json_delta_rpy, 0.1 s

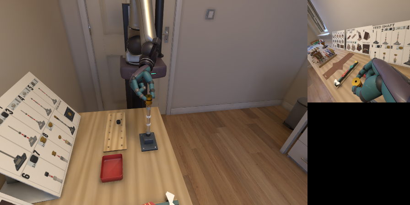R 537 -4 236, 75 30 -59, 37 -93 0, 9, tips 15 29 124, 16 61 124, 6 45 63, -10 43 55, -22 42 50. Camera 1030 -80 533, -82 17 -54, 18 98 3

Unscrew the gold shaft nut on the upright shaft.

{"arm": {"position": {"x": -0.7, "y": -0.4, "z": 0.2}, "rotation": {"roll": -1.2, "pitch": 3.7, "yaw": -0.1}, "grip": 0.02, "thumb": {"thumb_x": -0.8, "thumb_y": -12.3, "thumb_z": 3.1}, "index": {"index_x": -2.0, "index_y": 10.8, "index_z": 3.0}}}
